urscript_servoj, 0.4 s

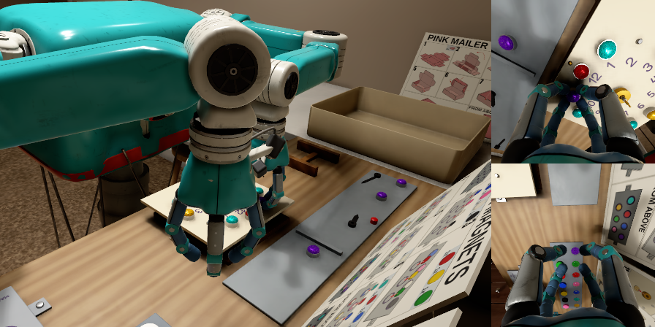R joints 86 57 -59 89 -86 102 -79, 520 -256 134, -2 -1 -100, 63 -78 0, 31, tips 0 -22 123, 22 0 123, 0 22 123, -22 0 123. L joints 94 21 -72 88 -90 91 -22, 429 -22 54, 0 1 -100, -29 -96 -1, 18, tips 0 15 123, 16 0 122, 0 -16 123, -16 0 123. Torso joints 310. Base. Camera 735 -515 419, -51 73 -46, 80 60 6
servoj([1.4947, 1.0007, -1.0317, 1.5495, -1.5017, 1.7877, -1.3757]) # right
rq_move(193) # right
set_thumb([0.000, -0.022, 0.123]) # right
set_index([0.022, 0.000, 0.123]) # right
set_middle([0.000, 0.022, 0.123]) # right
set_ring([-0.022, 0.000, 0.123]) # right
servoj([1.6423, 0.3697, -1.2590, 1.5336, -1.5779, 1.5879, -0.3792]) # left
rq_move(219) # left
set_thumb([0.000, 0.015, 0.123]) # left
set_index([0.016, 0.000, 0.122]) # left
set_middle([0.000, -0.016, 0.123]) # left
set_ring([-0.016, 0.000, 0.123]) # left
set_torso([0.310])
set_base([0.000, 0.000, 0.0000])

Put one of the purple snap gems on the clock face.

servoj([1.4948, 0.9996, -1.0322, 1.5470, -1.5022, 1.7877, -1.3773]) # right
servoj([1.6293, 0.3666, -1.2699, 1.5338, -1.5908, 1.5753, -0.3792]) # left
rq_move(250) # left
set_thumb([0.000, 0.009, 0.120]) # left
set_index([0.011, 0.001, 0.120]) # left
set_middle([-0.001, -0.009, 0.120]) # left
set_ring([-0.010, 0.001, 0.121]) # left
set_base([0.000, 0.000, -0.0004])
